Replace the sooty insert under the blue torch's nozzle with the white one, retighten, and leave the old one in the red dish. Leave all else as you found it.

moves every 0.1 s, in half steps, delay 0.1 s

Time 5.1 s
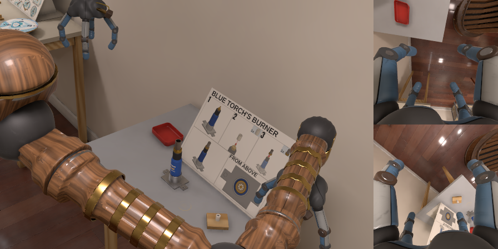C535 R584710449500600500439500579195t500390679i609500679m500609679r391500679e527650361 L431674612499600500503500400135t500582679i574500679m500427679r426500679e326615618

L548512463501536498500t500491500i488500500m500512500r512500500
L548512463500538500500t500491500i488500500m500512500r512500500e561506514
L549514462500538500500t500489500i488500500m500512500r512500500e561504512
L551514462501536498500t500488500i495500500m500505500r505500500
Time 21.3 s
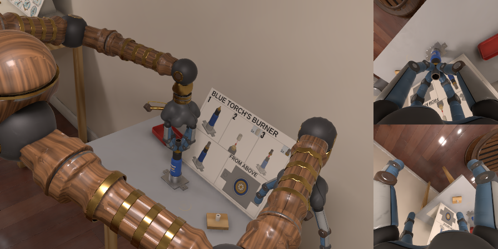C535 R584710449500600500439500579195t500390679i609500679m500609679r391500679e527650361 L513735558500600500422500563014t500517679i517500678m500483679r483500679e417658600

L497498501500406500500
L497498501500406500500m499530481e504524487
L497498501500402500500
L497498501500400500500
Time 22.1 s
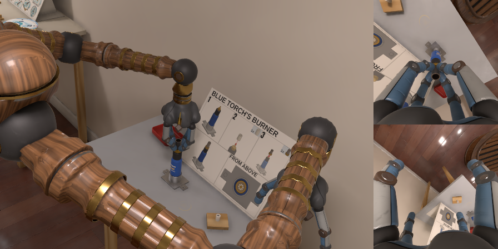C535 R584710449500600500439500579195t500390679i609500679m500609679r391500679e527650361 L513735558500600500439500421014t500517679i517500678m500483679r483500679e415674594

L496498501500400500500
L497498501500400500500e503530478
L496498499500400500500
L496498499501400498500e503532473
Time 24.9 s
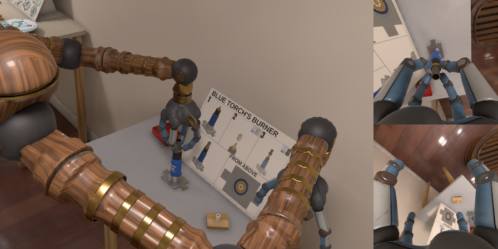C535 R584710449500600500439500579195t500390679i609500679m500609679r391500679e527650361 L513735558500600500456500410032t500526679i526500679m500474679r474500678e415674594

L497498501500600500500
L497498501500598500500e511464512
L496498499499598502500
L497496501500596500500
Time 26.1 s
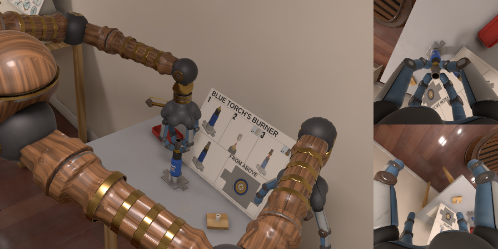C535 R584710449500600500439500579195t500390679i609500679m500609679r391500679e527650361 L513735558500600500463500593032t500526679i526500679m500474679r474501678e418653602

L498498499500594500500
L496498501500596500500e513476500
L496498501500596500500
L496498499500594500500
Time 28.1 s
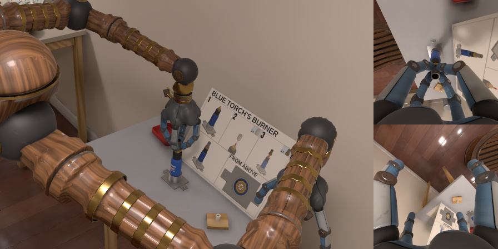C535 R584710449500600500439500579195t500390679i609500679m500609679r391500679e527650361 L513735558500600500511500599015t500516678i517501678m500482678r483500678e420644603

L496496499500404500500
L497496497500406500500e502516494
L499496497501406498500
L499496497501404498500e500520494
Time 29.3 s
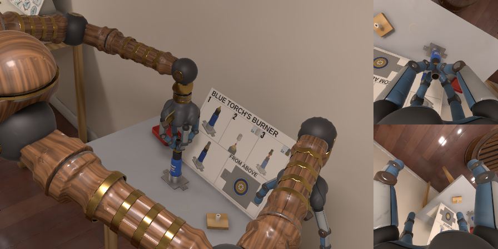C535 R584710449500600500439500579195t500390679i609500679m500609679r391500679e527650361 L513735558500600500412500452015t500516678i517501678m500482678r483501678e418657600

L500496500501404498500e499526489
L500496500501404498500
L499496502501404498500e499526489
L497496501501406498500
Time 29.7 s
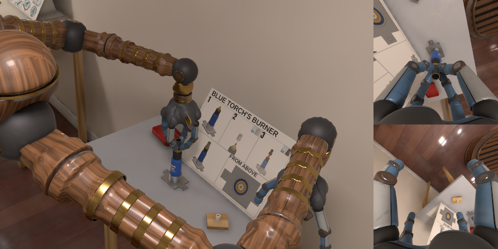C535 R584710449500600500439500579195t500390679i609500679m500609679r391500679e527650361 L513735558500600500467500406015t500516678i517499678m498482678r483501678e417663598

L497496501501406498500i474500483m503528482r527498482e500526487
L497496501500404500500
L497496501500402500500t500483490i476500485m503526484r525498484e501528484
L497496501501418498500t500492496i489500494m501512494r512499494
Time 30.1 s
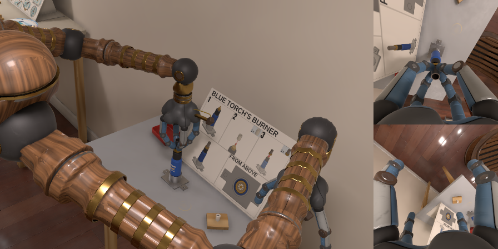C535 R584710449500600500439500579195t500390679i609500679m500609679r391500679e527650361 L513735558500600500530500405014t500516678i517499678m499482678r483501678e416669596

L497496501501440498500t500501500i500499500m499500500r500501500
L496496501500454500500i501499500m500499500r499500500e504514489
L497498501500458500500t500501499i501499499m500499499r499500499
L498498499500458500500t500501499i501499499m500498499r499500499e503530478
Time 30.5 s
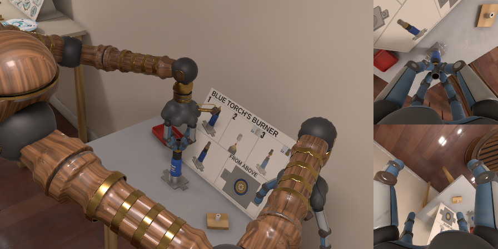C535 R584710449500600500439500579195t500390679i609500679m500609679r391500679e527650361 L513734558500600500573500431019t500518679i519500679m499480679r481501679e415673594

L496498499500470500500t500503499i503500499m500497499r497500499e504542470
L496500499502486501500t500507500i506501500m500493500r494500500
Li505501501m501496501r495499501
Li504501501
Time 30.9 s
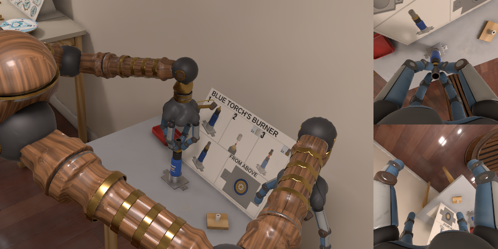C535 R584710449500600500439500579195t500390679i609500679m500609679r391500679e527650361 L513734558500600500586500450029t500524678i523499678m499475678r476501678e415680590

hold
L496498501500528500500
L496498501500568500500
L497498501500592500500e506466519
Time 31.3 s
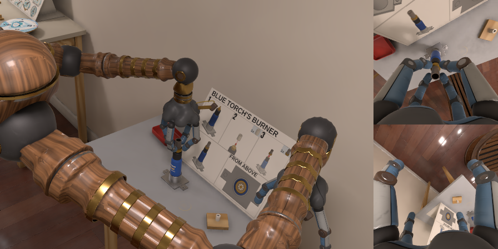C535 R584710449500600500439500579195t500390679i609500679m500609679r391500679e527650361 L513734558500600500582500443032t500526678i525500679m500474679r474500679e415679590

L497498501498600499500
L496498501498600499500e506462519
L496498499500600500500
L497498501500598500500e510464514
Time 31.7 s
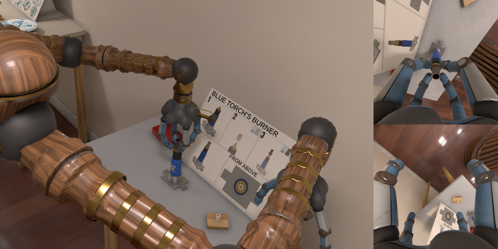C535 R584710449500600500439500579195t500390679i609500679m500609679r391500679e527650361 L513734558500600501513501401032t500526678i526500679m500474679r474500679e416670596

L498498499498598499500
L497498501498600499500e507468511
L496498501500598500500
L496498501500596500500e510470508
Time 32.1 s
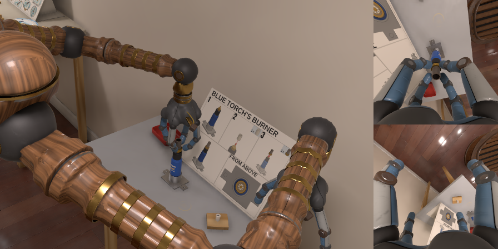C535 R584710449500600500439500579195t500390679i609500679m500609679r391500679e527650361 L513735558500600500449500414032t500526678i526500679m500474679r474500679e416665598

L497498501500594500500
L497498501500594500500e511470506
L496500499500596500500
L496498501500596500500
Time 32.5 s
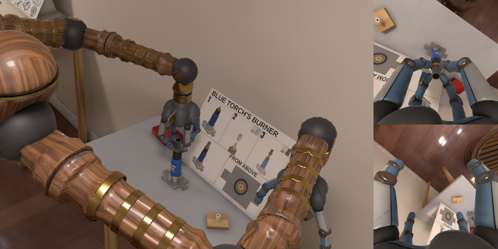C535 R584710449500600500439500579195t500390679i609500679m500609679r391500679e527650361 L513735558500600501402501479032t500526678i526500679m500474679r474500679e417657601

L497498501500594500500e510478501
L497498501500594500500
L498498499500594500500e513476500
L496498499500594500500
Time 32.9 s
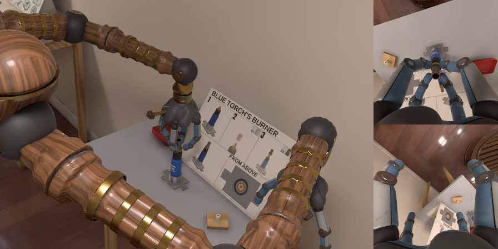C535 R584710449500600500439500579195t500390679i609500679m500609679r391500679e527650361 L513735558501600500409500541032t500526678i526500679m500474679r474500679e418653602

L496498501500596500500
L496498501500596500500e511480499
L497498501500594500500
L498498499500594500500e511480498
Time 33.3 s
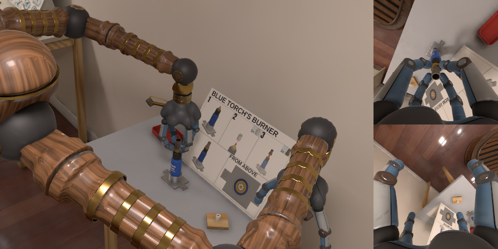C535 R584710449500600500439500579195t500390679i609500679m500609679r391500679e527650361 L513735558500600500460500592032t500526678i526500679m500474679r474500679e419649602

L496500499500594500500
L497498501500596500500e511478498
L497498501500596500500e516470497
L497496501500594500500
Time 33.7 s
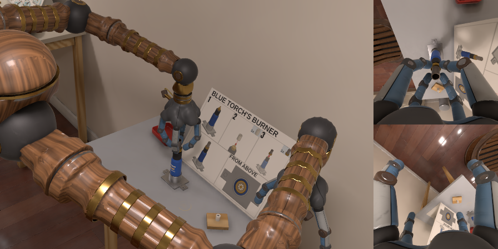C535 R584710449500600500439500579195t500390679i609500679m500609679r391500679e527650361 L513735558500600500531500595032t500526678i526500679m500474679r474500679e420644603

L496498501501594498500t500496500i495500500m500506500r505500500e509486497
L496498501501594498500
L496498501500594500500t500496500i495500500m500506499r506500499e510490495
L496498499500596500500t500496501i495500500m500506500r506500500
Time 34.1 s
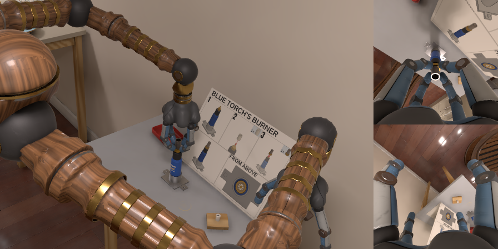C535 R584710449500600500439500579195t500390679i609500679m500609679r391500679e527650361 L513735558500600500590500543024t500522679i522500679m500479679r478500679e422639603

L498498499500590500500t500496500i495500500m500506500r505500500e508490496
L497498501500530500500t500495500i499500500m500500499r505500500e501518496
L497498501500454500500t500498499i498500499m501503498r502500499e493546496
L497500501498414499500t500493496i487501493m501515492r512500493
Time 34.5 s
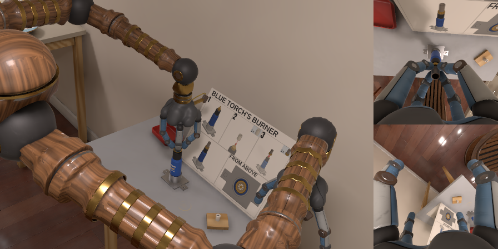C535 R584710448500600500439500579195t500390679i609500679m500609679r391500679e527650361 L513735558500600500600500500018t500519679i520499680m499481680r482500680e422639603

L497500501500406500500t500486491i476500486m500525486r522501486e499522496
L497498501500406500500t500481488i470499480m499532480r529501480
L497498501501406498500i471499481m500530481
L497498501501406498500r528500481e502518494
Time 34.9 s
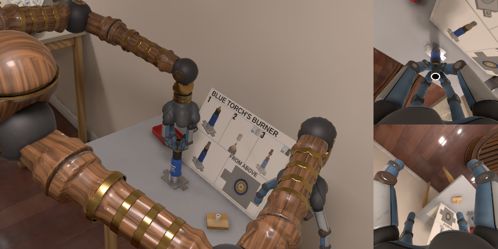C535 R584710449500600500439500579195t500390679i609500679m500609679r391500679e527650361 L513735558500600500578500563014t500517678i518500679m500483679r484500679e420645603

L497498501500406500500
L497498501500406500500
L498498499500406500500e503518492
L496498499500406500500
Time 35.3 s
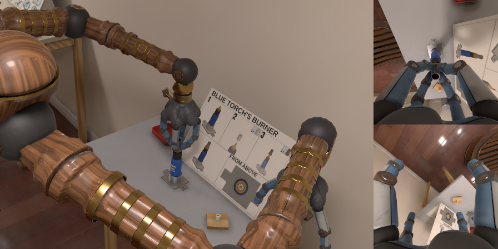C535 R584710449500600500439500579195t500390679i609500679m500609679r391500679e527650361 L513735558500600500508500600014t500517678i518500679m500483679r484500678e419651602

L496498499500406500500
L496498499500408500500e503520492
L496498499500408500500i471497481m499529481r528501481
L496498499500404500500
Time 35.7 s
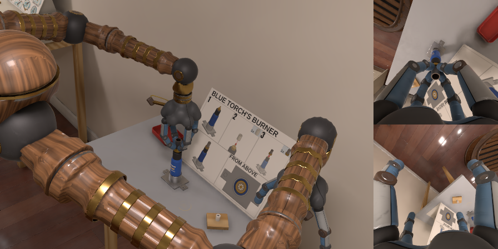C535 R584710449500600500439500579195t500390679i609500679m500609679r391500679e527650361 L513735558500600500448500585014t500517678i518501679m500483679r484500678e418654601

L496498499500402500500e501524490
L498498499500402500500
L498498499500402500500
L498498499500406500500e503514491
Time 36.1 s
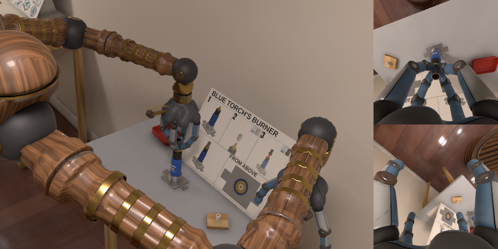C535 R584710449500600500439500579195t500390679i609500679m500609679r391500679e527650361 L513735558500600500402500519014t500517678i517500678m499483679r483501678e417662599

L498498499500410500500e506500496
L498498499500412500500
L498496499500408500500
L498498499500404500500e501528485
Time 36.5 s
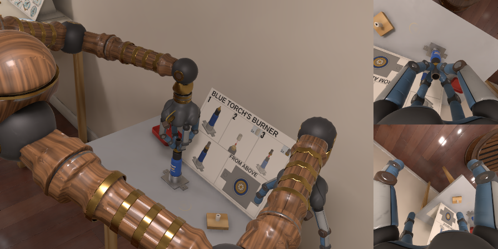C535 R584710449500600500439500579195t500390679i609500679m500609679r391500679e527650361 L513735558500600500413500452014t500517678i517500678m499483679r483501678e416665598

L498498499501402498500
L498498499501402498500e499530483
L498498499498402499500
L498498499498402499500i472499482m501529482r529499481e502530482
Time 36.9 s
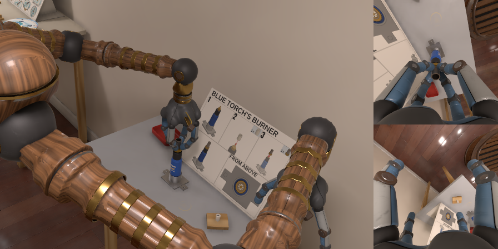C535 R584710449500600500439500579195t500390679i609500679m500609679r391500679e527650361 L513735558500600500460500408014t500517678i517499678m498483679r483501678e415670596

L498498499501402498500
L498498499501404498500
L498498499500402500500t500489494i482499490m501518490r518499490e504532476
L498498499500400500500t500498499i497500498m500503498r503500498
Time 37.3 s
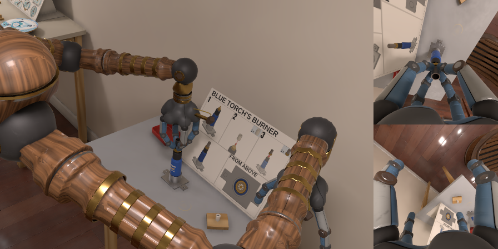C535 R584710449500600500439500579195t500390679i609500679m500609679r391500679e527650361 L513735558500600500533500406014t500517678i517500678m499483679r483501679e414678592

L498498499501410498500t500501500i501500500m500499500r499500500e504528476
L498498499501448498500t500501500i501500500r499500500
Lt500502499i501500499m500499499r499501499
Lt500502499i502500499m499499499r498501499
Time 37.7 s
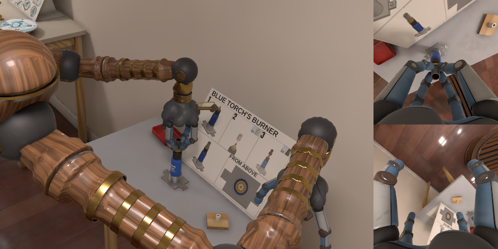C535 R584710449500600500439500579195t500390679i609500679m500609679r391500679e527650361 L513734558500600500581500441019t500519679i519500679m499481680r481500679e414683588

Lt500506500i506500499m500493499r493501499
Lm500493500r493500500
Li504500501m501495500r495500501
L496498501500514500500
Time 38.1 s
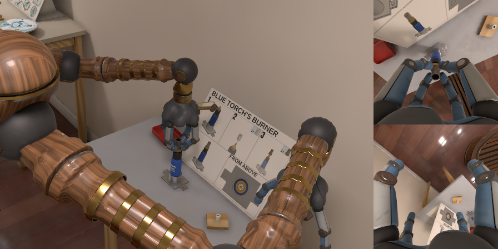C535 R584710449500600500439500579195t500390679i609500679m500609679r391500679e527650361 L513734558500600500581500441031t500525678i524500678m499474679r475501678e414683588

L496498501500552500500m501500500r500499500
L497498501500586500500e508466520
L497498501500598500500
L497498501500600500500e508460522
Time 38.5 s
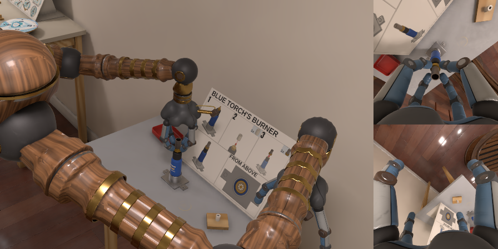C535 R584710449500600500439500579195t500390679i609500679m500609679r391500679e527650361 L513734558500600501547500412032t500525678i526500679m500474679r474500679e415678591

L496498501500602500500
L496496501500600500500e509462518
L498498499498598499500
L497496501498598499500e510466514
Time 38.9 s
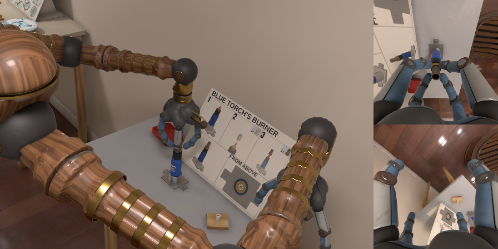C535 R584710449500600500439500579195t500390679i609500679m500609679r391500679e527650361 L513734558500600501472501404032t500525678i526500679m500474679r474500679e415670596

L496498501499596502500
L497498501500596500500e511466510
L497498501500596500500
L496496501500596500500
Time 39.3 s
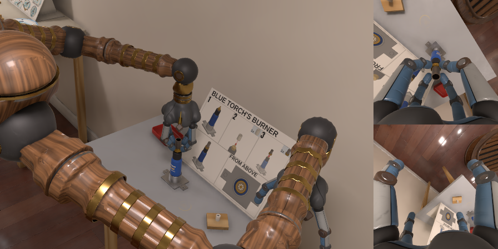C535 R584710449500600500439500579195t500390679i609500679m500609679r391500679e527650361 L513735558500600500415501448032t500525678i526500679m500474679r474500679e416663599

L496498499500596500500e511472506
L497498501500596500500
L497498501500596500500e511472504
L496498501499596502500
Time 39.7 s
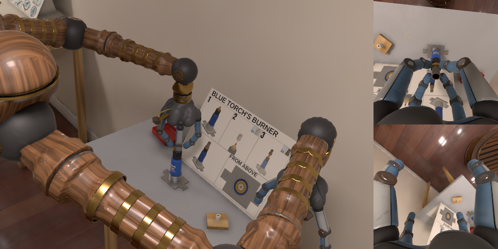C535 R584710449500600500439500579195t500390679i609500679m500609679r391500679e527650361 L513734558500600501402500519032t500525678i526500679m500474679r474500679e417657601

L498498499500596500500e510476501
L498498499500596500500
L496496501500596500500e510476501
L496498501500596500500
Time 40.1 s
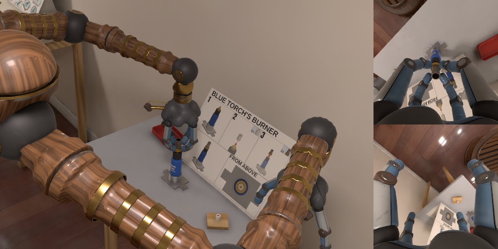C535 R584710449500600500439500579195t500390679i609500679m500609679r391500679e527650361 L513734558500600500440500580032t500525678i526500679m500474679r474500679e419652602

L497498501500596500500
L498498499500596500500e511480499
L498496499500596500500
L496498499500596500500t500497500i495500500m500504500r504500500e509482499
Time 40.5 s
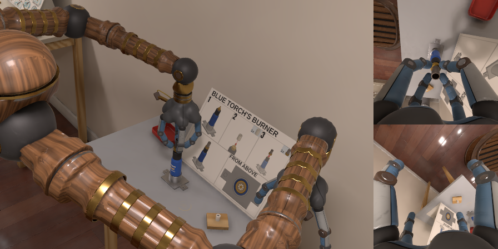C535 R584710449500600500439500579195t500390679i609500679m500609679r391500679e527650361 L513734558500600500500500600032t500525678i526500679m500474679r474500679e419648602

L496498501500596500500t500496500m500505500r505500500
L496498501500596500500t500496501i495500500m500505500e509482499
L496498501500596500500t500496501i494500500m500505500r505500500
L498498499500588500500t500495500i494500500m500505500r505500500
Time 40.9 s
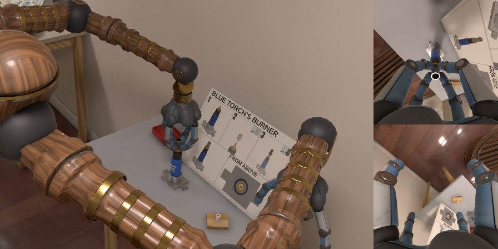C535 R584710449500600500439500579195t500390679i609500679m500609679r391500679e527650361 L513734558500600500568500574024t500522679i521500679m500478679r478500679e420644603

L498498499500524500500t500494500i499500500m500505500r505500500e506498496
L497498501498450499500t500499500m500501500r506500500
L496500501498414499500t500495497i489501495m500508496r507500496e501514496
L496500501500406500500t500487492i477500488m499519488r517501489
